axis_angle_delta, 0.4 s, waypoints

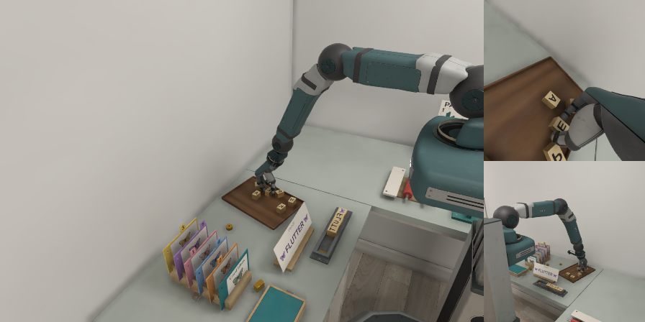R 625 -99 25, -26 4 -97, 95 -18 -26, 13, tips 15 27 124, 16 66 125, 7 44 74. Camera 146 840 847, 45 -71 -54, -86 -50 -6

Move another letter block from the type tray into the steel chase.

gripper: 0.0; thumb: 0.0 0.8 -0.1; index: 0.0 -0.6 -0.1; middle: -0.1 0.0 0.0
